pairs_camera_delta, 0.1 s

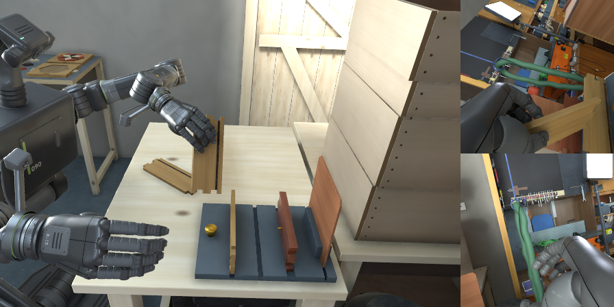R -120 117 483, 76 17 63, 65 -6 -76, 44, tips 15 18 124, 21 76 125, 4 76 125, -12 77 122, -27 79 109. L -75 -16 829, 63 71 30, -35 -9 93, 4, tips 16 -39 124, 22 -59 123, 3 -56 119, -13 -81 122, -27 -83 109. Base. Camera 642, 4 -85 -53

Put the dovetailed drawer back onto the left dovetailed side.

R: position x=+0 y=+0 z=+0 grip=-1 thumb thumb_x=+0 thumb_y=+0 thumb_z=+0 index index_x=+0 index_y=+0 index_z=+0 middle middle_x=+0 middle_y=+0 middle_z=+0 ring ring_x=+0 ring_y=+0 ring_z=+0 little little_x=+0 little_y=+0 little_z=+0 | L: position x=-12 y=-2 z=+7 rotation rx=+6.7 ry=+7.7 rz=-2.5 grip=-4 thumb thumb_x=+4 thumb_y=-30 thumb_z=-15 index index_x=-1 index_y=+13 index_z=-6 middle middle_x=+2 middle_y=+10 middle_z=-6 ring ring_x=+0 ring_y=+0 ring_z=+0 little little_x=+0 little_y=+0 little_z=+0
